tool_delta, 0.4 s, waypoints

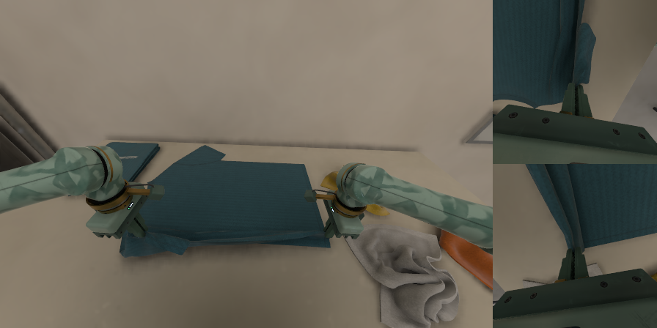R 240 460 239, -1 100 0, 8 1 100, 3. L -266 395 209, 0 100 0, -8 0 -100, 3. Base. Head 7 40. Camera 1341, 0 64 77, 100 0 0

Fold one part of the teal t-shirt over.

R500513504500500500497 L500452491500500500497 E501500
